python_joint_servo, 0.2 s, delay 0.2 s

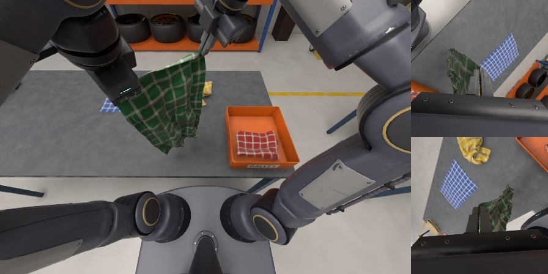R joints -33 19 11 61 -16 84 -96, 450 3 1270, 34 36 -87, -61 -61 -50, 3. L joints 7 -11 56 86 -37 112 -13, 270 183 1270, 36 35 -87, 62 61 50, 2. Torso joints 464. Base. Head 0 58. Camera 40 0 1463, 53 0 -85, 0 -100 0
right.servo_j([-0.582, 0.323, 0.198, 1.063, -0.272, 1.473, -1.676])
right.gripper.move(0.003)
left.servo_j([0.116, -0.197, 0.975, 1.493, -0.647, 1.958, -0.227])
left.gripper.move(0.002)
torso.move(0.464)
base.move(0.000, 0.000, 0.000)
head.move(-0.001, 1.011)

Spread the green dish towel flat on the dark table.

right.servo_j([-0.547, 0.281, 0.188, 1.230, -0.269, 1.342, -1.672])
right.gripper.move(0.000)
left.servo_j([0.102, -0.267, 0.894, 1.647, -0.591, 1.839, -0.218])
left.gripper.move(0.000)
torso.move(0.500)
